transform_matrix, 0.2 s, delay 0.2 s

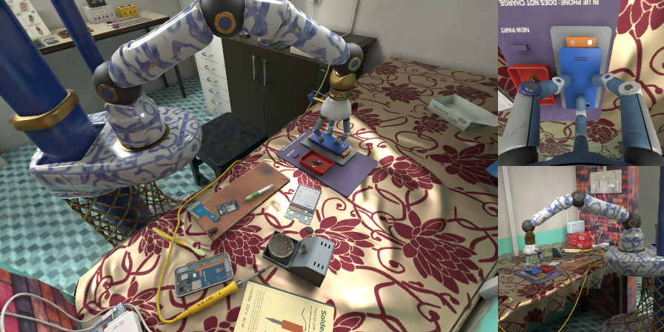R 659 -8 58, 1 0 -100, 99 17 1, 38, tips 0 -27 147, 24 13 147, -23 13 147. Base. Camera 385 -590 541, 0 71 -71, 100 -6 -6
matrix: -0.165 0.986 0.010 0.659 0.986 0.166 -0.004 -0.008 -0.005 0.009 -1.000 0.058; gripper: 0.038; thumb: 0.000 -0.027 0.147; index: 0.024 0.013 0.147; middle: -0.023 0.013 0.147
base: 0.000 0.000 0.000

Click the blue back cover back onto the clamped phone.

matrix: -0.166 0.986 0.008 0.660 0.986 0.166 -0.004 -0.008 -0.005 0.007 -1.000 0.045
